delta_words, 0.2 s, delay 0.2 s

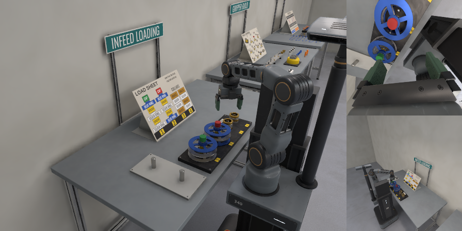R 255 577 1144, 0 100 -1, 100 0 10, 94. Base. Camera 824, -1 48 88, 100 1 0

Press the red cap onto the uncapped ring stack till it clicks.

done
